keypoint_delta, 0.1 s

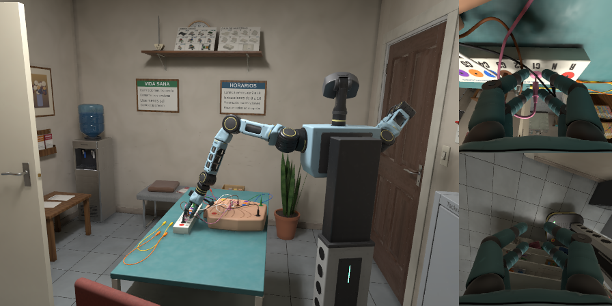R 788 502 1723, 10 99 -1, 12 -2 -99, 24, tips 18 -20 131, 19 20 131, -19 20 131, -19 -20 131. L -199 615 1467, -44 89 9, -13 3 -99, 17, tips 18 17 131, 19 -17 131, -19 -11 131, -19 11 131. Base. Camera 693, 0 19 98, 100 -2 0

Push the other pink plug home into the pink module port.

R500500499500499496499499505i500500500m500500500r500500500 L500505497501500510500499501t500500500i500500500m500514494r500487494 B500500500
